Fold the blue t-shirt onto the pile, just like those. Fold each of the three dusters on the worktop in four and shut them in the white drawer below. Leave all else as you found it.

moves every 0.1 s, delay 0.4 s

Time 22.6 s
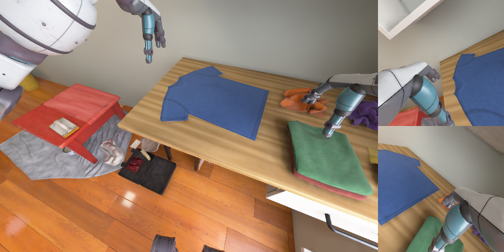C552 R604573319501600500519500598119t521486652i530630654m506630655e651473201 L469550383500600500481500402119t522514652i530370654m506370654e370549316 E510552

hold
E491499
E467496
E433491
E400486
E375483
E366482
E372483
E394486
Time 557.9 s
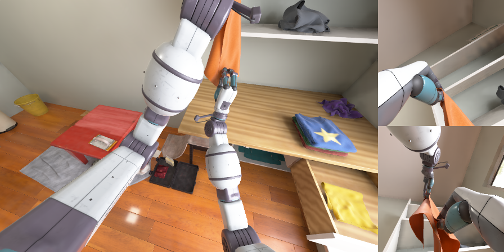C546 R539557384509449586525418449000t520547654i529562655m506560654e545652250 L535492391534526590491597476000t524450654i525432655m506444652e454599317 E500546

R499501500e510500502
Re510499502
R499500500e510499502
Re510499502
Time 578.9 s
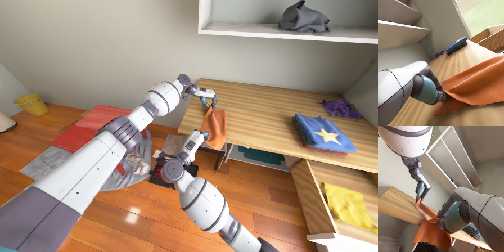C546 R520631355553559560539419544000t521549653i531562655m506559654e565655238 L537630418536593501407536496000t525449654i524432656m506445652e439587323 E500546

hold
hold
hold
hold
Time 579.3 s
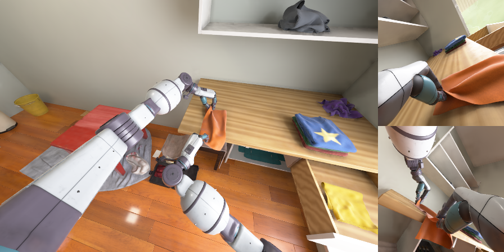C546 R520634355555553564535415540000t521549653i531561655m506559654e567654237 L537630418532595501405532496000t525449654i524432656m506445652e440585324 E500546

Rt504528488i498481492m500493496 L500501500500500501500t500469487i504524491m501503498
R500501500501500499500t503514494i499495497m500504499 L500501500500500502500t499485493i505512495m500492501
R500502500501499499500t501490500i500516501m500520501 L500500501500500502500t496508498i502492499m500476503
R500502499501499499500t501477500i501525500m500525501 L499500501499500502500t493520499i499482499m499471504
R500501499501499499500t502473501i499524500m500519500 L499500501499500502500t495524500i499481499m500481501
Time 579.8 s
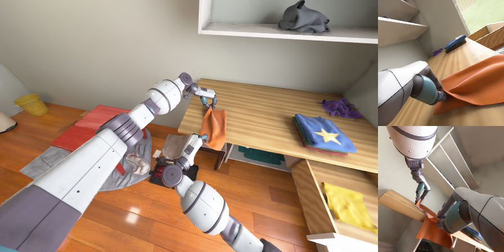C546 R519634355555553564535415540000t521549653i531561655m506559654e567654237 L537630418531595501405532496000t525449654i524432656m506445652e440585324 E500546

R499501499502499499500t500484500i500516499m500514500 L499500501500500502500t498516500i500488499m500489500
R499501499502499499500t500495500 L499500502t499506500i500496500
Ri500502500 L498500502500500502500
R500502499501500498500 L498500502t500499500i500501500
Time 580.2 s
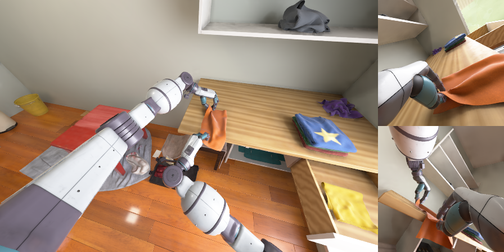C546 R520634354555552565534415540015t521540653i530575655m506577654e568654237 L537630418529596501404529496012t523456653i530424655m506424654e441584325 E500546

R499502498502499498500 L498500502500500502500i500501500m500499500
R499502497 L497501503500499502500
R498501496502499499500 L497500504500499503500
R497501495502499498500 L496500505500499503500
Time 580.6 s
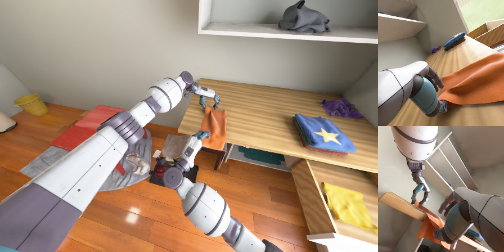C546 R519635354555550567532413538046t521525653i530591654m506590654e570654237 L536631419527596501404527496039t521472653i530412655m506413654e442583325 E500546

R497502494502498498500 L495499506500500503500
R497502492502498499500 L494500506500500503500
R496501491502498499500 L493500507500499503500
R495501490502499498500 L492500508500499503500
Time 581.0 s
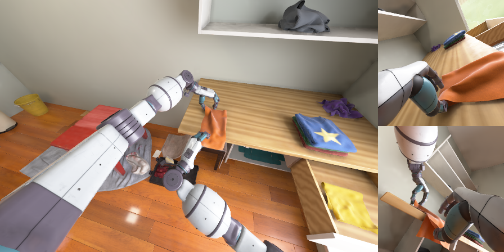C546 R519635353556547569530412536046t521525653i530591655m506591654e571654236 L535631420524597501403524495038t521471653i530413655m506413654e442581326 E500546

R495501490502499498500e504499498 L491499509500499503500
R494502489502499498500 L491500510
R494502489502498499500 L490501511499499503500
R494502488502498499500 L490501511499499503500
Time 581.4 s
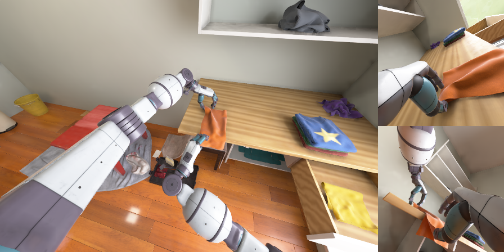C546 R517636350555544572527410535046t521525653i530591655m506591654e572654234 L532631423520598501402520494038t521471653i530413655m506413654e444578327 E500546

R494501488502499498500 L491499510500499503500
R496501492 L493500507
R498500497501500500500
hold
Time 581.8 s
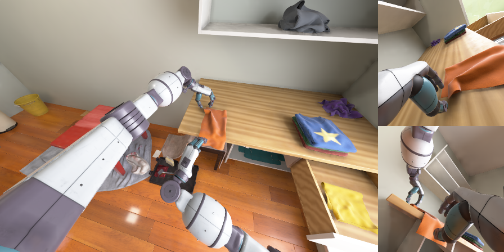C546 R515636346554540574524408532046t521525653i530591655m506591654e574654232 L528631427516599500402516493038t521471653i530413655m506413654e448574328 E500546

hold
hold
hold
hold
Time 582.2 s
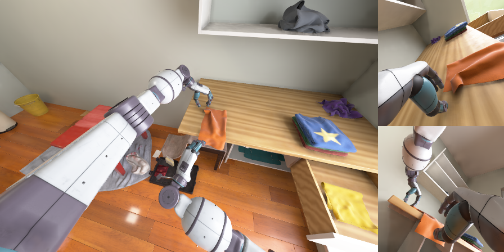C546 R513637342554538575522407531046t521525653i530591655m506591654e574655230 L525631430514599500401514492038t521471653i530413655m506413654e452571329 E500546

hold
hold
R501500500501498499500t500498500i500502500m500502500 L499494499500498499500t500503500i500497500m500498500
R501500499502497499500t500495500i500505500m500506500 L498487497501496498500t500506500i500494500m500494500
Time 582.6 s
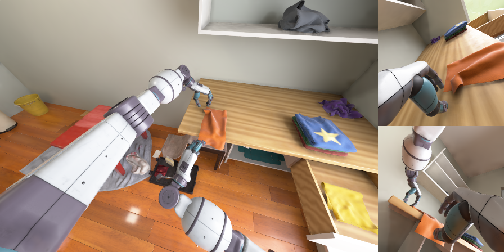C546 R513637342554538575522407530046t521525653i530591655m506591654e574655230 L525631430514599501401514492038t521471653i530413655m506413654e452571329 E500546

R501501498502497499500t500492500i500508500m500509500 L495482496501495498500t500509500i500491500m500491500
R501501497503497499500t500490500i500510500m500510500 L495482494501495497500t500511500i500490500m500490500e465506497
R503501497503496498500t500489500i500511500m500510500 L495481493501494496500t500511500i500490500m500490500
R503500498503495498500t500489500i500511500m500510500 L494483490501493496500t500511500i500489500m500489500
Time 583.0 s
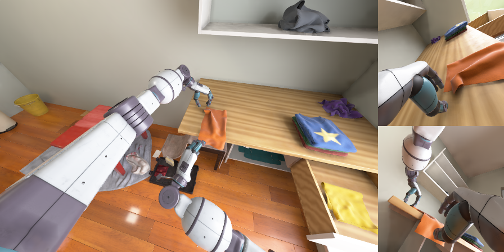C546 R513637342553537576522407530047t521525653i530591655m506591654e575655230 L525630430514599501401514491039t521471653i530412655m506412654e450572329 E500546

R503500498504495498500t500492500m500508500 L493484488501491494500t500511500i500489500m500489500
R504501498506495498500e518494504 L492487486501490492500
R504503498506495497500 L491489483502490490500
R504503499507495496500 L491488481503490489500
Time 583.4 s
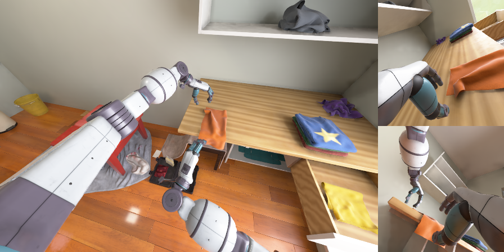C546 R514636342550533580518406528069t521513653i530603655m506603654e579654230 L524623427517598504403517484063t521484653i530400655m506400654e436574328 E500546

R504503498507495497500 L490489477502489489500
R505502498507495497500 L489489474502489489500
R505503498507495497500 L489491471502489489500
R506504498507495497500 L489492470503489489500e458515471
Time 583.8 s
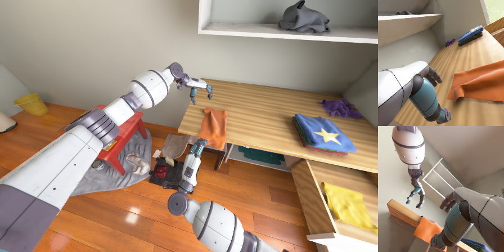C546 R515637341545526585513403522084t521506653i530610655m506611654e587651230 L521616422526596509408527471084t521494653i530390655m506390654e418581322 E500546

R506504498507495497500 L489494468503489489500
R506504499506495497500 L488495467502490490500
R505504499506495497500 L489497465502490490500
R505504498506496497500 L489496466502491491500
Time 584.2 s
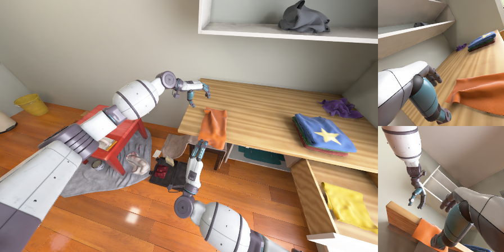C546 R516637340540515591507401513084t521506653i530610655m506611654e594649231 L518612411538591517419541459085t521494653i530389655m506389654e400589312 E500546

R505504498505496497500 L490498467502491491500
R505504499505496498500 L490499469502492492500
R505503500504497498500 L491502470501493493500
R504503499504498498500e508495506 L492502475501494495500
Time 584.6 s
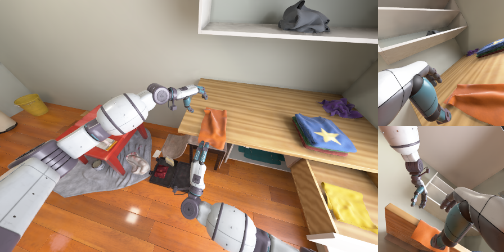C546 R518639340533505594502400505084t521506653i530610655m506611654e600646232 L513609398547584527433554449085t521494653i530389655m506389654e385595299 E500546

L496502485501496497500
R501501500501499500500
hold
hold
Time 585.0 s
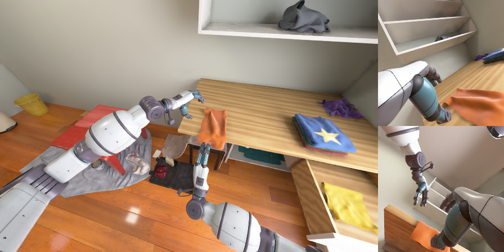C546 R520640339528497596499400498084t521506653i530610655m506611654e604644233 L510607385553577535446562444085t521494653i530389655m506389654e379608284 E500546

hold
hold
hold
R500499500
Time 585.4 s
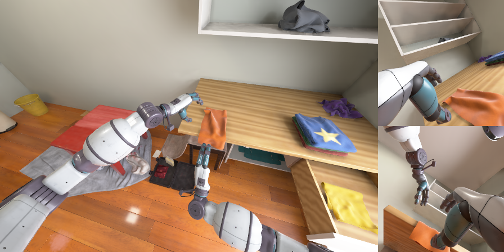C546 R521640339526495596498400495084t521506653i530610655m506611654e606643234 L509607381554575537450564442085t521494653i530389655m506389654e379613279 E500546

hold
hold
hold
Re496504491
Re490509477
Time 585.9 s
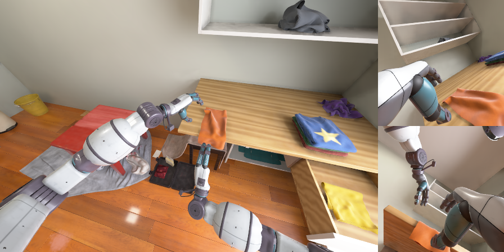C546 R521640339526495596498400495084t521506653i530610655m506611654e606643234 L509608381554576537450564442085t521494653i530389655m506389654e379613279 E500546

Re484513467
Re481513464
R500500499e479512464
Re477511465
Re475510466
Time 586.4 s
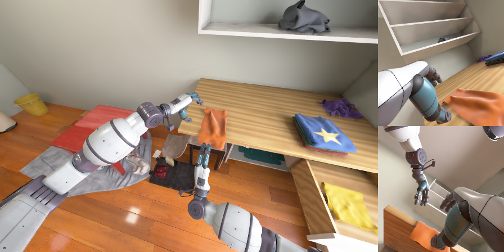C546 R521640339526495596498400496084t521506653i530610655m506611654e604645230 L509608381554576537450564442085t521494653i530389655m506389654e379613279 E500546

Re473509467
Re471508468
Re469507469
Re468506470
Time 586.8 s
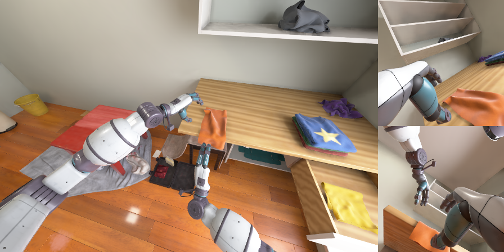C546 R520640339526495596498400496085t521506653i530610655m506611654e595650216 L509608381554576537450564442085t521494653i530389655m506389654e379613279 E500546

R501501500e471504475
Re483502486
hold
hold
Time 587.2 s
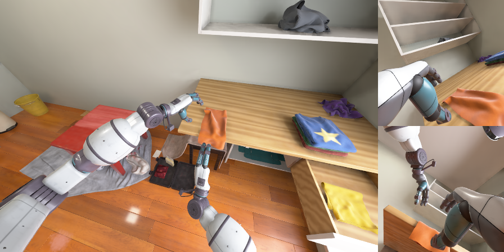C546 R520640339526495596498400496085t521506653i530610655m506611654e583654202 L509608381554576537450564442085t521494653i530389655m506389654e379613279 E500546

R503501499501499499500 L497503491503499498500
R506502498502498499500 L494505482506498495500
R508502497503497499500 L493509476508498494500
R509502497503496499500 L494509475509498494500
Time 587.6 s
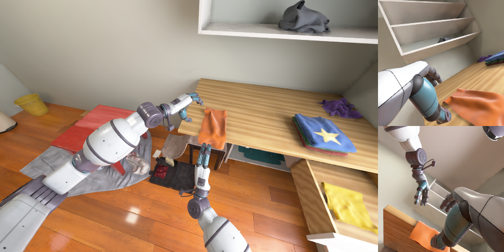C546 R521640339526495596498400495085t521506653i530610655m506611654e575655196 L509608381554576537450564442085t521494653i530389655m506389654e379613279 E500546

R510504498503496498500 L493511474510497493500
R511504498503496498500 L493512474511497492500
R511503498503496498500 L493513472513497492500
R511503497504496498500 L493514472513497492500
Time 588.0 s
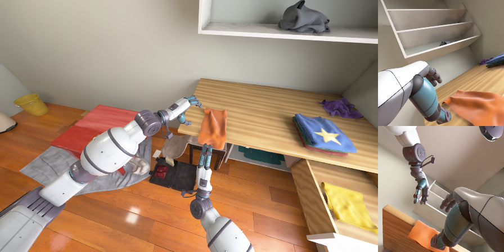C546 R523641338524492597497400493085t521506653i530610655m506611654e579654196 L507609375557570543454571446085t521494653i530389655m506389654e378619270 E500546

R511504498504495498500 L493516473513497491500
R511504498504495498500 L494517475514496490500
R512504499504495498500 L496518476514496490500
R511504498504495498500 L497518477514496490500
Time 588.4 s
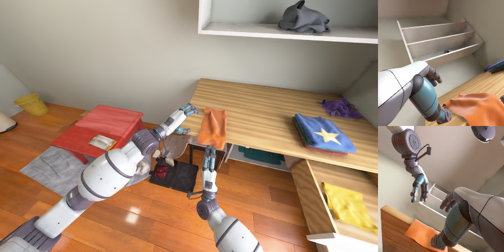C546 R527642337517488598495401489085t521506653i530610655m506611654e587652198 L504613365562556555464583457085t521494653i530389655m506389654e379631250 E500546

R511503498504495498500 L497519481515496490500
R510503498504494498500e520493511 L499520484515496490500
R510504499505494498500e519493513 L501520488515496490500
R510504500505495498500 L502520491514497491500
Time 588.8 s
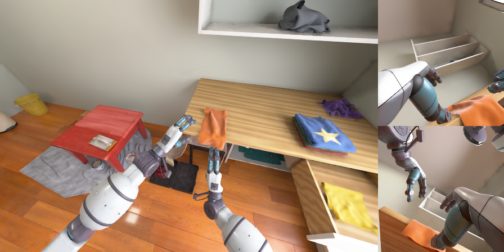C546 R531643336510482598493402483085t521506653i530610655m506611654e595649200 L502618354566535566478593472085t521494653i530389655m506389654e386641228 E500546

R509503500504496498500 L503520495513497492500
R508502500503496498500 L504519498512498493500
R508502500503497499500 L507519499512498495500
R508502501502497499500 L508519500511499497500
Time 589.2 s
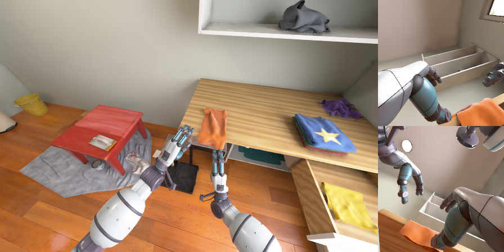C546 R535644335501476597491403476085t521506653i530610655m506611654e603646204 L501624347565511575493599492085t521494653i530389655m506389654e395647217 E500546

R507502502502497499500 L509519500509499498500
R507501503502498499500 L509518500509499498500
R506502503502498499500 L510518501509499498500
R506502503502498499500 L511518502508499498500
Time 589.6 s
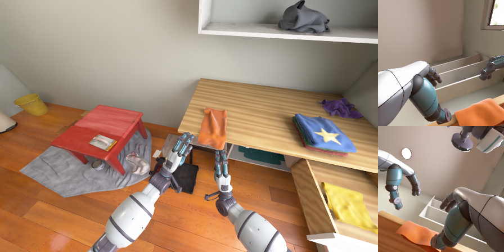C546 R538645335495471596491405470085t521506653i530610655m506611654e607644207 L502631346563490577503599510085t521494653i530389655m506389654e405651217 E500546

R505501503502498499500 L511516503507500498500
R505501503502498499500 L511515503507500498500
R504501503502498499500 L509514503506499498500
R503501503 L508512503505499499500
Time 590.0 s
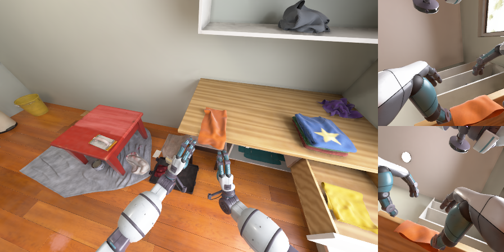C546 R541646336491468594490406468085t521506653i530610655m506611654e610643210 L506638345561478576507597523085t521494653i530389655m506389654e413653222 E500546

L505507502
L502502502501500500500
hold
hold
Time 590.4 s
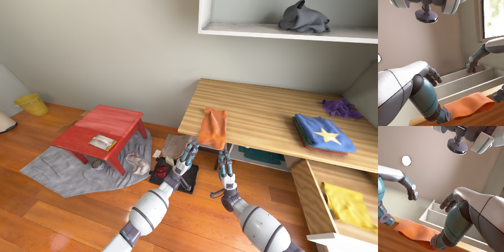C546 R543646337488466593490407464085t521506653i530610655m506611654e611642212 L510644346559468574510594533085t521494653i530389655m506389654e421654228 E500546

R500503504501500499500 L501502503501500500500
R500505508503500499500 L503505506502500499500
R500506511503500499500 L506506510503500499500
R500506513503500499500 L507506511503500499500
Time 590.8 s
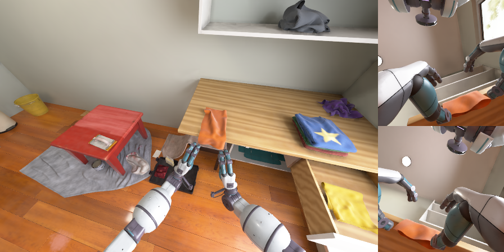C546 R543646338487465593490407464085t521506653i530610655m506611654e611642213 L511646347559465573510593536085t521494653i530389655m506389654e424655231 E500546

R501505514504500499500 L507505512504500499500
R500505515504499499500 L507505512504500499500
R500504516504499499500 L508502515504500499500
R501502517504500499500e494500521 L508502516503500500500
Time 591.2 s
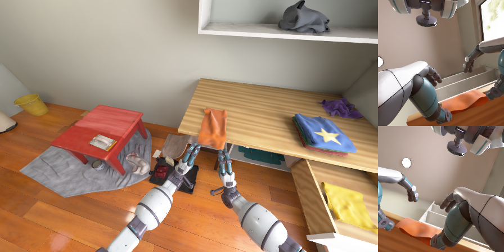C546 R543648340487463592489408461085t521506653i530610655m506611654e609643216 L512648349559463572511592538085t521494653i530389655m506389654e427655234 E500546

R501499519503500499500 L508499517503500500500
R501497520502500499500 L508497517502500500500
R502496517 L507495516501500500500
R502494513501500500500 L506494512501500500500
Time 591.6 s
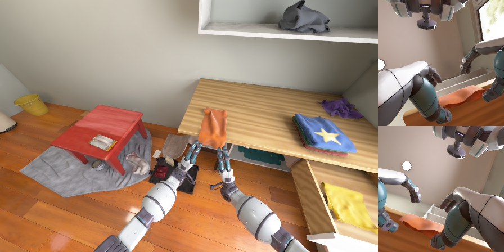C546 R544649346486457589488411456085t521506653i530610655m506611654e605645223 L515649354558457569513589544085t521494653i530389655m506389654e433654243 E500546

R501492508501500500500 L503492507501500500500
R500490504 L501490503
R500488501 L500488501
R500486500 L500487501
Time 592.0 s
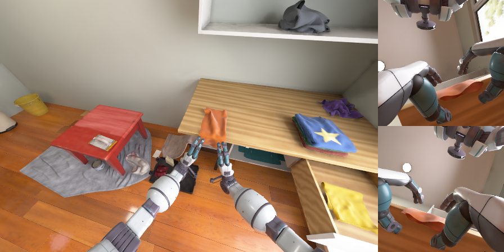C546 R544648354485454588487413452085t521506653i530610655m506611654e603645231 L518648361558455568513587547085t521494653i530389655m506389654e438652251 E500546

R501486501 L500487500
R501488501 L499488500
R500493500 L499493500
hold
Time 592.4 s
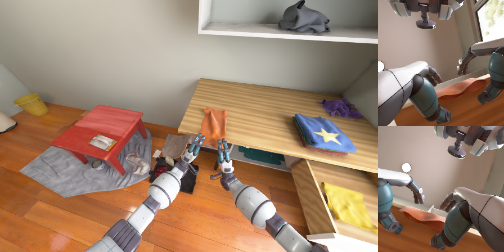C546 R544644356485453587487414452085t521506653i530610655m506611654e604644232 L519644363558454567513587548085t521494653i530389655m506389654e439651252 E500546

L500500500
hold
hold
hold
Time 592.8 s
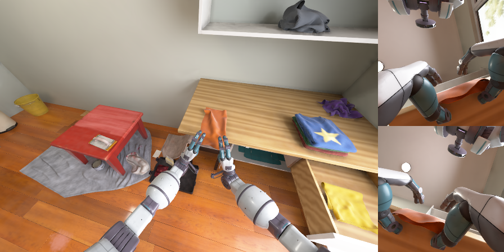C546 R545640356485453587487413452085t521506653i530610655m506611654e606644231 L519640363558454567513587548085t521494653i530389655m506389654e437652251 E500546

hold
hold
R500500499t500504500i500498500m500497500 Lt500495500i500502500m500503500
R500501499t500506500i500496500m500495500 L500501499t500493500i500504500m500505500
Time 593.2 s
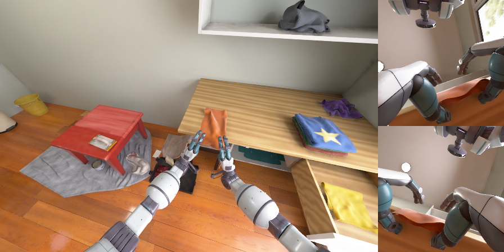C546 R545640356485453587487414452085t521506653i530610655m506611654e606644231 L519640363558454567513587548085t521494653i530389655m506389654e437652251 E500546

R500502498m500495500 L500502498t500493500i500504500m500505500
R500502498t500505500i500496500m500495500 L500502497t500495500i500504500m500505500
R499501498t500504500i500496500m500495500 L499501498t500495500i500504500m500505500
R499501498t500504500i500496500m500495500 L499501498i500504500m500505500
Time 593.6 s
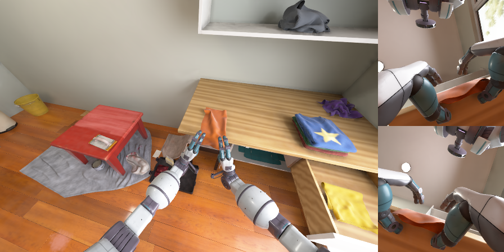C546 R544640356485453587487414452081t521508653i530609655m506609654e606644231 L519640363558454567513587548081t521492653i530390655m506391654e437652251 E500546

R499502498t500504500i500496500m500495500 L499502498t500496500i500505500m500505500
R500502498t500504500i500495500m500495500 L500502498t500497500i500505500m500505500
R500501498t500504500i500495500m500495500 L500502498t500496500i500505500m500505500
R500501498t500504500i500495500m500495500 L499501498i500505500m500505500
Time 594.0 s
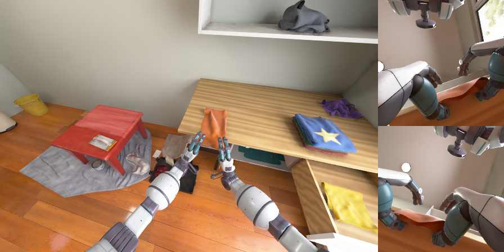C546 R544640355485453587487414452069t521514653i530604655m506603654e606644231 L519640362558454567513587548068t521485653i530396655m506397654e437652251 E500546

R499502498t500504500i500495500m500495500 L499501498t500497500i500505500m500505500
R499502498t500504500i500495500m500495500 L499501498t500497500i500505500m500505500
R499502498t500504500i500494500m500495500 L500502498t500496500i500506500m500505500
R500501498t500504500i500494500m500495500 L500502498i500506500m500505500
